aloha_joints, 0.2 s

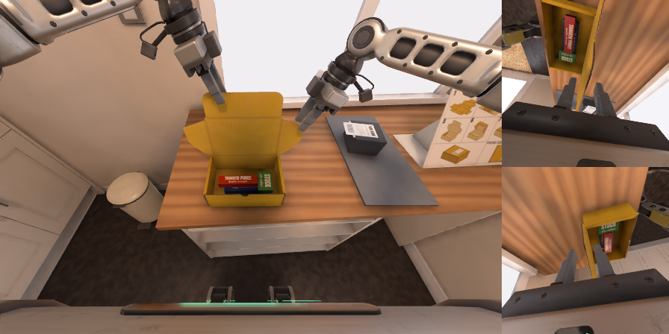R joints 90 42 -89 83 109 -76 -52, 510 -145 1013, -2 41 -91, -100 -2 1, 32. L joints 100 29 -87 79 111 -85 -39, 507 75 1097, -2 -34 -94, 100 1 -2, 32. Torso joints 443. Base. Head 0 52. Camera 115 0 1309, 62 0 -79, 0 -100 0
[1.747, 0.513, -1.522, 1.377, 1.932, -1.476, -0.675, 0.29, 1.572, 0.731, -1.550, 1.456, 1.904, -1.333, -0.901, 0.29, 0.443, 0.000, 0.000, 0.000, -0.001, 0.907]

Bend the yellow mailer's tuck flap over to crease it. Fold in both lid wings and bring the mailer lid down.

[1.714, 0.508, -1.530, 1.394, 1.906, -1.440, -0.665, 0.29, 1.537, 0.718, -1.557, 1.465, 1.878, -1.294, -0.891, 0.29, 0.443, 0.000, 0.000, 0.000, 0.000, 0.907]
